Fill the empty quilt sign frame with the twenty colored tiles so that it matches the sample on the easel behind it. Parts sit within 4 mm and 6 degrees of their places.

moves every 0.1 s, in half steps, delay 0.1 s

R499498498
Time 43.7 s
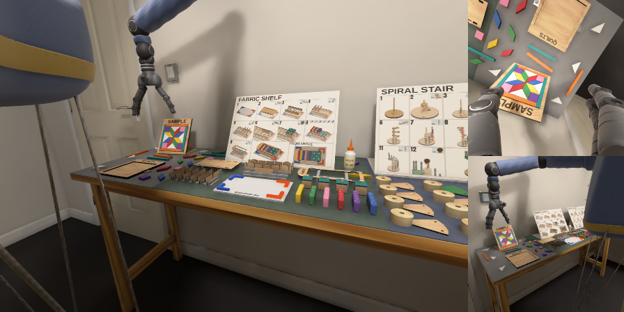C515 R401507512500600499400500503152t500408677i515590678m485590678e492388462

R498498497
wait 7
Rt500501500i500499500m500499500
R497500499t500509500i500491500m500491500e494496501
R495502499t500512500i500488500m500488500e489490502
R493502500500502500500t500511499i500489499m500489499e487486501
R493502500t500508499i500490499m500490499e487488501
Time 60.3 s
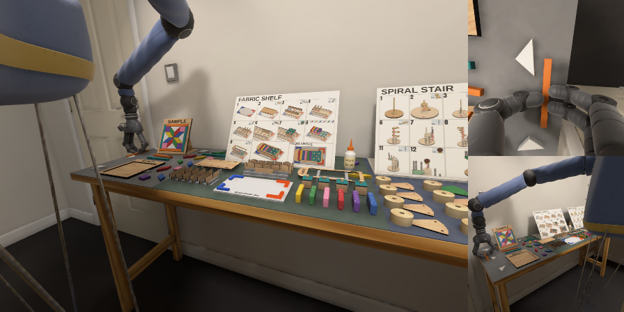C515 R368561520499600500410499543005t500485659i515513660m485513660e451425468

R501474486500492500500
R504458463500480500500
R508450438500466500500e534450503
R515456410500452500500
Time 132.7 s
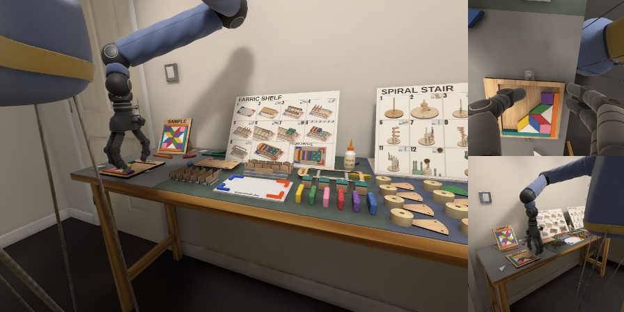C515 R408547436499600499457498410076t500449677i515548677m485548677e506420458

R621482469t500499499e638484436
R624484470496500500500t500499499m500502501e640484423
R623484468496500500500e637480413
R619484470496502500500e634480404
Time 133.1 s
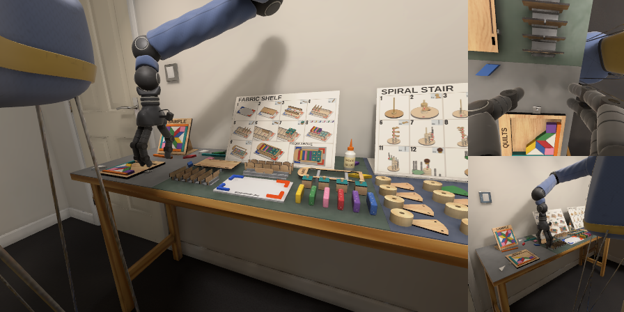C515 R434544430498600496457495410081t500447676i515551678m485551678e535416442

R618486468496502500500e630482394
R617488471496500500500e623486385
R616488469496500500500e618486376
R618488468496500500500e610486367
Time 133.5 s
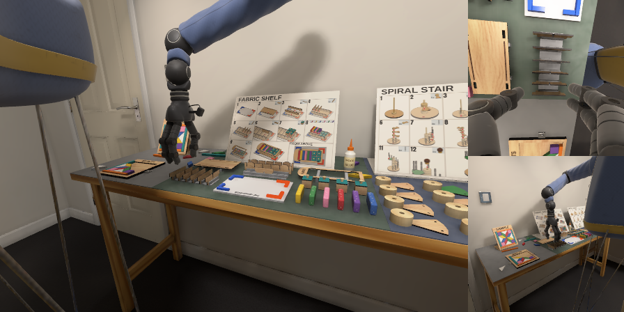C515 R460542424496600493456492410081t500447676i515551678m485551678e561413418

R617492467496502500500e601490360
R616492469496502500500e590490357
R617492467
R617494467497500499500
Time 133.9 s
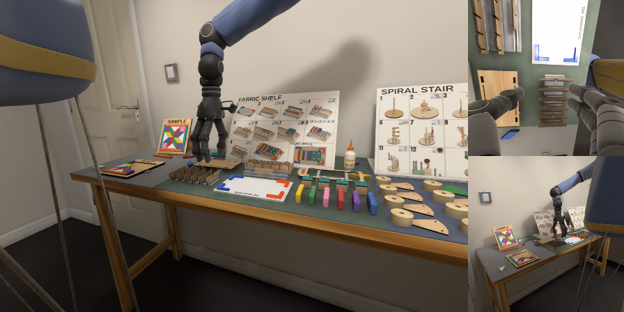C515 R489540416495599490456489411081t500447676i515551678m485551678e580411388

R619496466496502500500
R622496466496502500500
R623496465496502500500
R623498465497502499500
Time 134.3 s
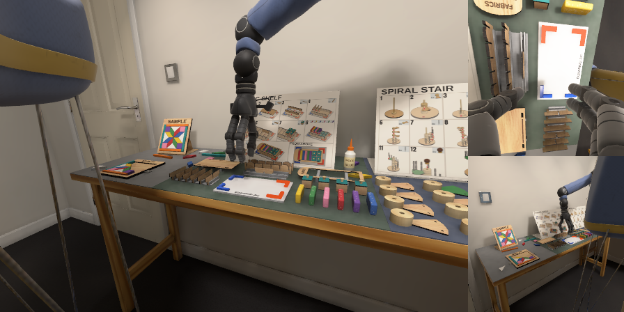C515 R515540409492599487455485412081t500447676i515551678m485551678e591412355

R622502464496502498500
R622502464496502498500
R623502465497502499500
R625504464497504499500e497514400
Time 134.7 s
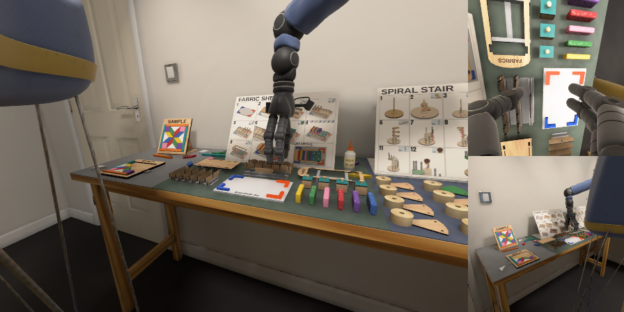C515 R538541403492599485454483413081t500447676i515551678m485551678e593414328

R622506464496504500500e496518417
R622506466
R622508466496500498500
R623508468496500498500
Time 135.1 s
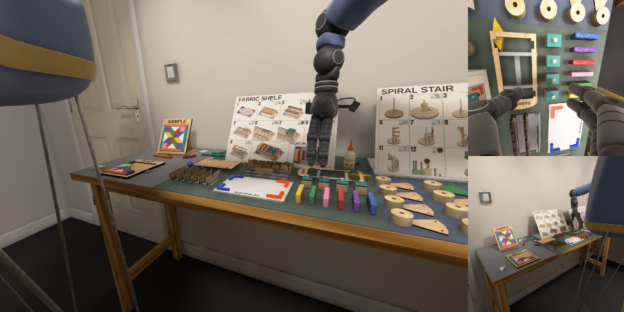C515 R565543395490598483453480414081t500447676i515551678m485551678e592417312

R621510474495498499500e497502479
R608512483496494500500e500496500
R588514495497490499500e504484523
R557510502499492498500e506478531
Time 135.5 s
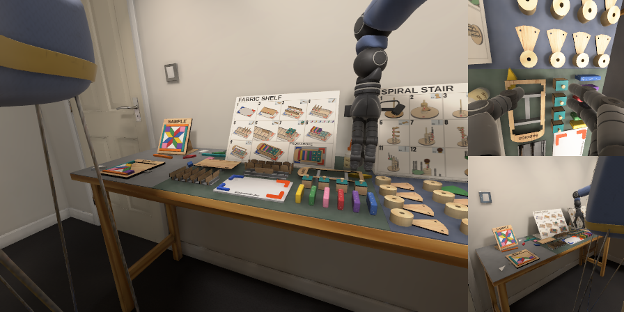C515 R588546391489597480456477413081t500447676i515551678m485551678e592416310

R525506504498494497500e504486530
R505502501e502494520
hold
hold
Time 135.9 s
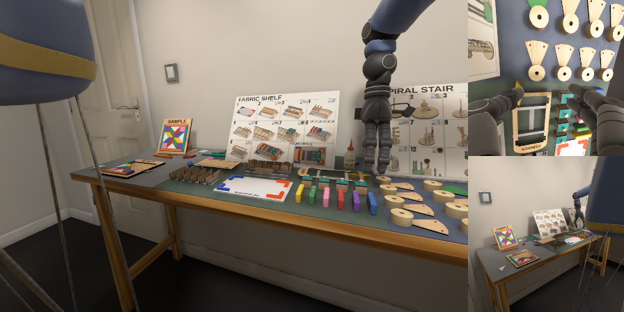C515 R592547391490597479458477412081t500447676i515551678m485551678e593414313

hold
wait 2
R497496502
hold
hold
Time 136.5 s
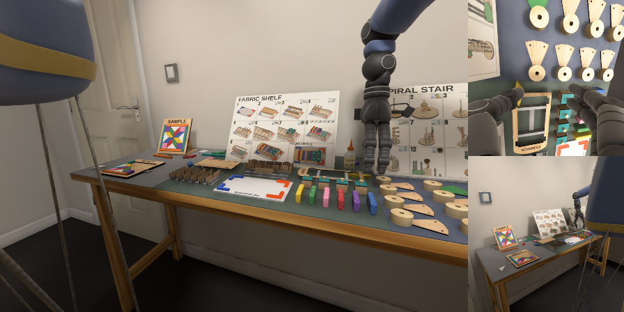C515 R592547392491597479458477412081t500447676i515551678m485551678e593414313

hold
R499500498
R498506501
R500514504
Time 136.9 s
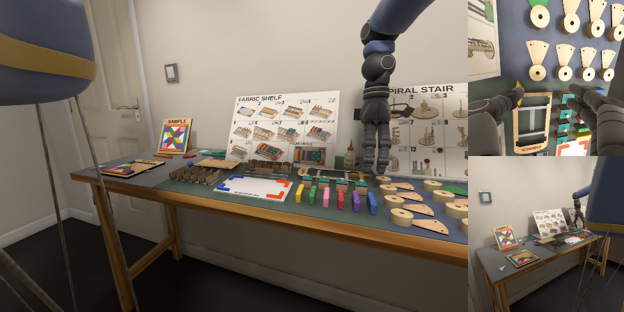C515 R592549392491597479458477412081t500447676i515551678m485551678e593414314

R500518504
R499516503
R498512501
R501510497
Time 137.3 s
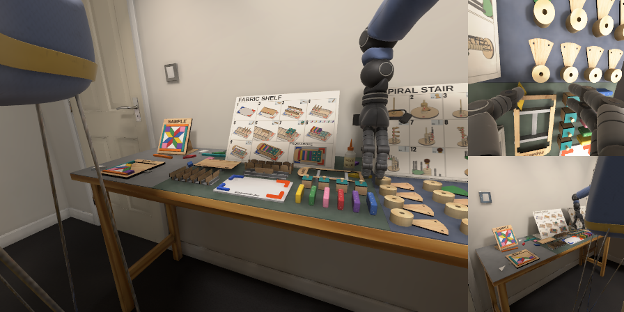C515 R592552393491597479458477412080t500448676i515551678m485551678e593414317

R503508494
R507508492
R511506491t500498501
R509506492
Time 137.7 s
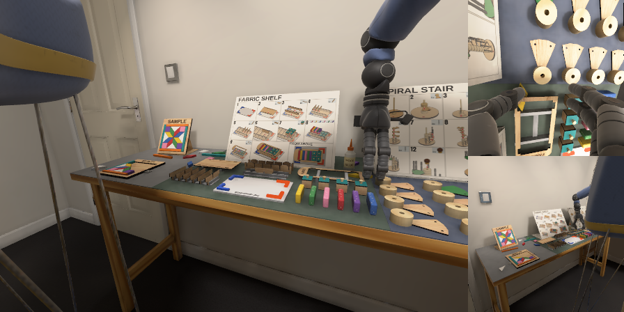C515 R594552393491598481459479411079t500449676i515551678m485551678e593414316

R508506493t500497501
Rt500496501
hold
hold
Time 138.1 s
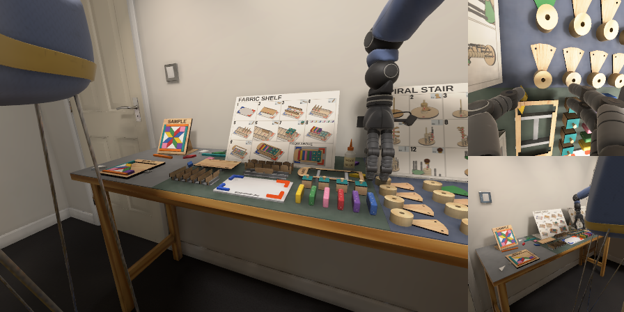C515 R595553392491598480459479412080t500448676i515551678m485551678e593414316

R499502494
R502502492
R508502491t500497501
R512502489
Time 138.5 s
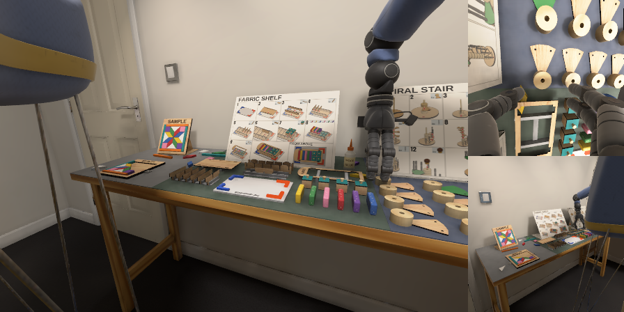C515 R595553392491598480459478412081t500448676i515551678m485551678e593414315

R513502486
R513502486
R509500488
R505498493
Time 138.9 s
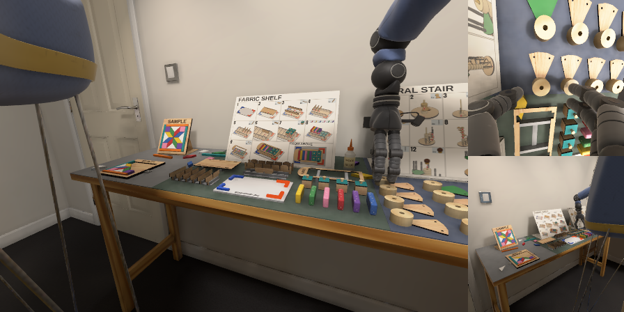C515 R599554389491597479458477412084t500445677i515551678m485551678e593414315

Rt500501499
Rt500502499
hold
Rt500501500
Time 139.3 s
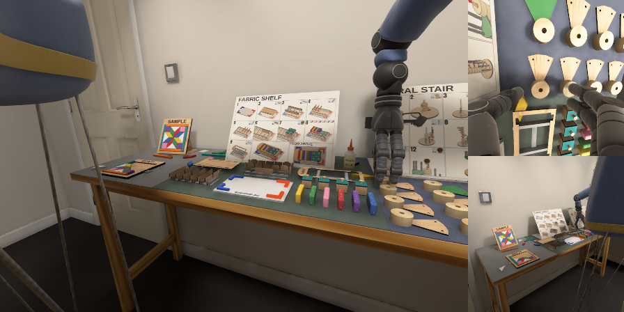C515 R599553389491597479458477412082t500447676i515551678m485551678e593414315

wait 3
R498494497
R496490498
R488486500
R480486502
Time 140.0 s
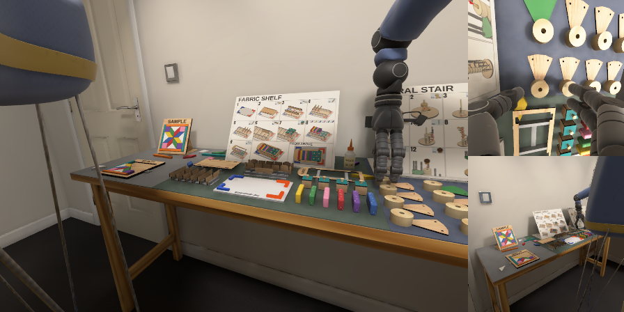C515 R598552390491597479458477412081t500447676i515551678m485551678e593413314

R471490505
R467496507
R474502506
R483506503
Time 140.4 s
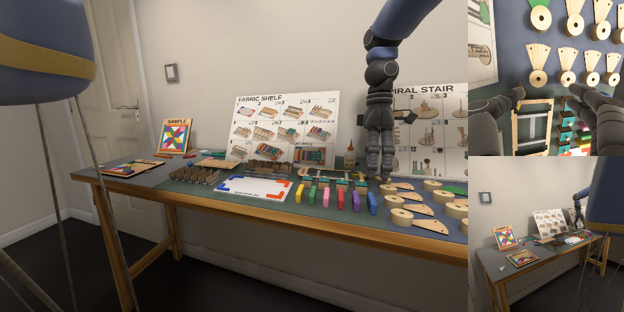C515 R592552391491597479458477412081t500447676i515551678m485551678e593413315

R495506499
R500508496
R505508493
R508508491
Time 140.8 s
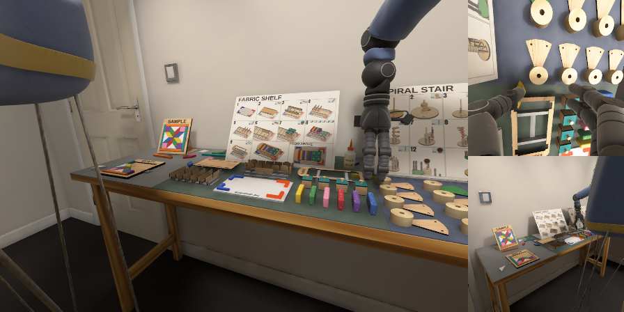C515 R592552391491598480458479412080t500449676i515551678m485551678e593413315

R510506490t500498501
R510506490t500497501
R510506490
R511506487t500496501
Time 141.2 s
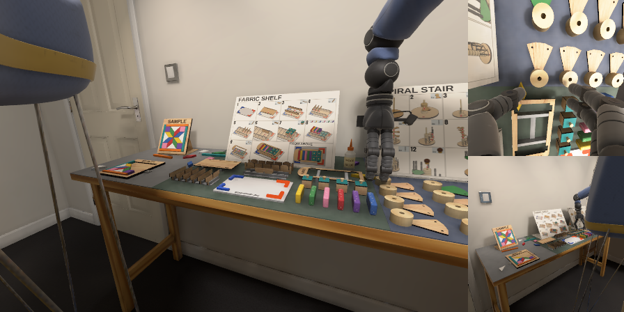C515 R594552391491598481459479411079t500450676i515551678m485551678e593413314

R509506488t500495501
hold
R503506494t500495501
Rt500495501
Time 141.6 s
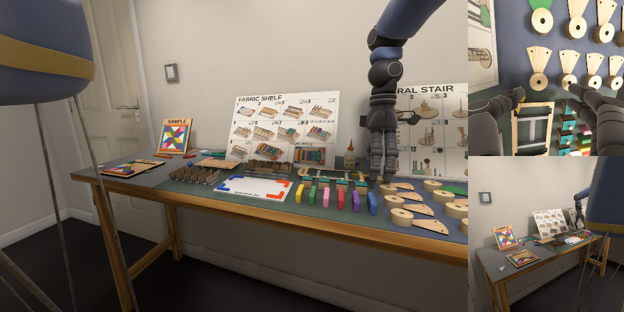C515 R595552390491598481459479411080t500448676i515551678m485551678e593413313

hold
Rt500495501
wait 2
R500504493t500486500i500508500m500508500
R500498493t500474499i500517500m500517500
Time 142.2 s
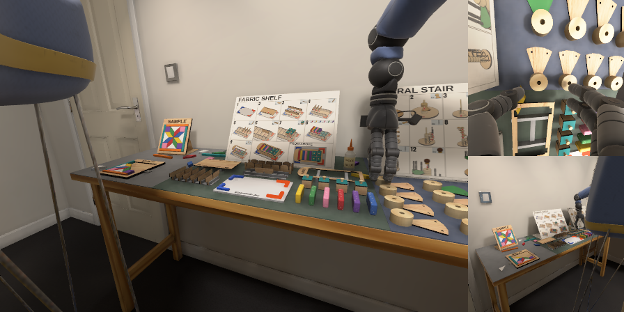C515 R595552390491598481459479411081t500448677i515552678m485552678e593413313

R501486495496504500500t500466498i500522500m500523500e502508511
R503470501497510499500t500477499i500520500m500525500
R505470501500520496500t500484500i500522500m500519501
R510480501502532492500t500494501
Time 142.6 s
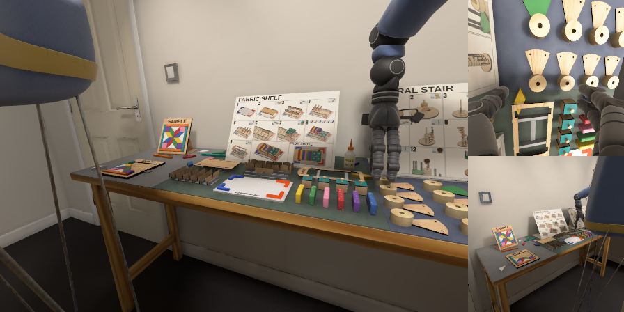C515 R597549390491598480452478415148t500412676i515581679m485583679e592414311

R516488504503540489500i500510500m500507500
R522494506503544489500t500496499i500503500m500504499
R525498507503546489500
R524498505506546490500t500493497e499506487
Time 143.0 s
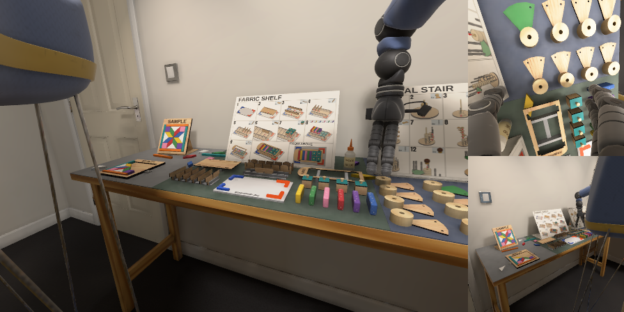C515 R601547391493599485427485434152t500414679i515591678m485590678e592413308

R522498506506548490500t500490496e497508488
R522498506506548490500t500489496e499508491
R523496508507546492500t500490496e498502489
R524500505505546493500e498506492
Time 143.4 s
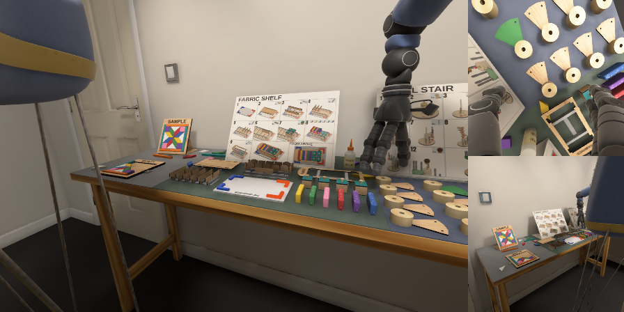C515 R606548392496599490408492463152t500408677i515590678m485590678e591415304

R525498507506546494500t500494497
R520498507508546493500t500501500
R519500501508546493500t500504502
R520500502508546493500t500505502
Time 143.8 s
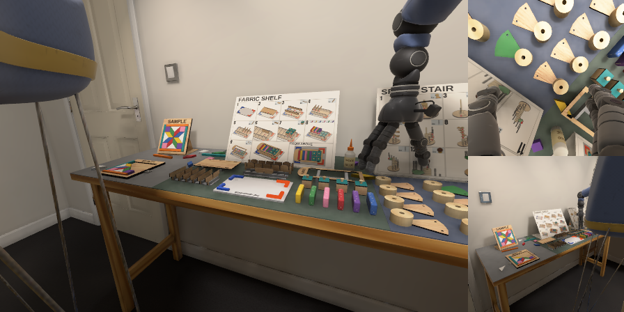C515 R610548394497600495400497492152t500404675i515590678m485590678e591415301

R521500504509546495500e497508488
R521500504509546495500e497510488
R521500504508546498500e499510494
R518500503508542498500e499504494
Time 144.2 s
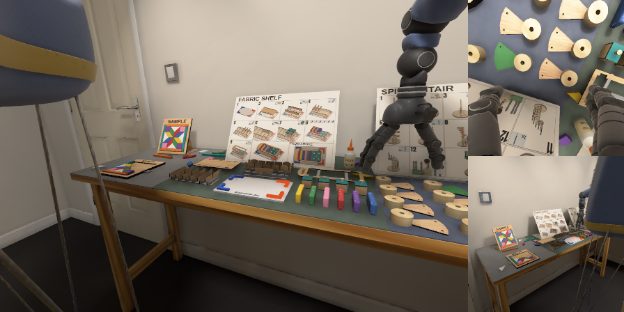C515 R615549395500600501403500526152t500408676i515590678m485590678e590417298

R513504502506532499500e500504500
R507506500503520498500e500504504
R503506501
R499506498502502499500
